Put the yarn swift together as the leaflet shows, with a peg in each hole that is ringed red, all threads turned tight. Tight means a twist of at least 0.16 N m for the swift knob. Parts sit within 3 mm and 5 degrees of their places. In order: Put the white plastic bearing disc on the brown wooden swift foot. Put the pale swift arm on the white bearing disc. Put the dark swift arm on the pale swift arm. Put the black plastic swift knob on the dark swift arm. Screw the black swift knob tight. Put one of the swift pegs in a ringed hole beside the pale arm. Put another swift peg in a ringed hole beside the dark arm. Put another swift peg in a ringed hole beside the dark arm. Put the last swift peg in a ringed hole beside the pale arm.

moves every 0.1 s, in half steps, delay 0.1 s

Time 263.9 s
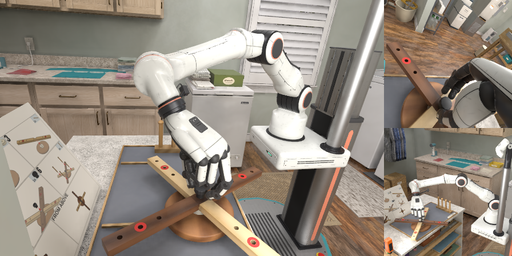C523 R509591367500600500587500451034t521539677i534595678m509593678r486557593l469556584e556510445

Rt500499500m500495500
Ri500494500m500494500
Ri500493500m500500499
Ri500494500
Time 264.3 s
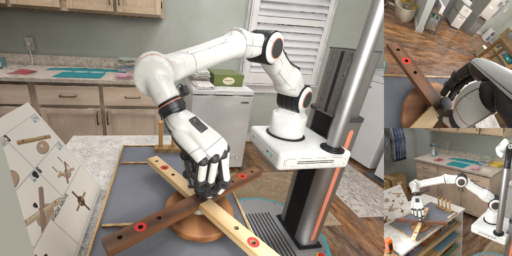C523 R509591367501600500587500451029t521539677i534588678m509589679r486557593l469556584e556510445

Ri500494500
R502498503498506501500t500506499i499496498m500496499
R501498502498532501500t501515497i498493497m500492498r500500496l501500497
R501498502500560500500t502522494i498490496m499489497l501501496
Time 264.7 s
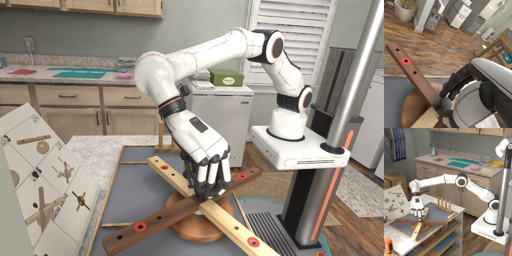C523 R509591367500600500584500447026t521539677i534584678m509589677r486557593l469556584e557506447

R501498502498578501500t503527492i497487495m499487495r500500496
R501498502498584501500t504529491i497485495m499485494r500500496l501501496
R501496502497586502500t504532489i497484494m500484493r500500496
R501496502497584502500r500501496l501501497
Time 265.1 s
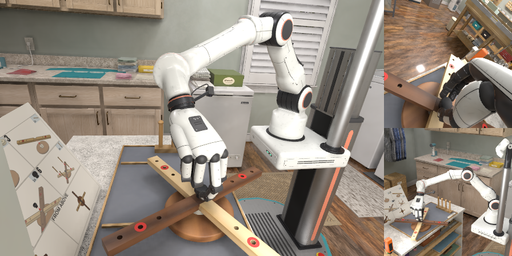C523 R509591366501600501541501409023t521542676i534583678m508588677r486557588l470557579e568491457

R502498503498582504500r500501496l500501497
R504496502498570504500r500501496l500501497
R504496502498554504500
R502498503499546503500r499501497l500501497
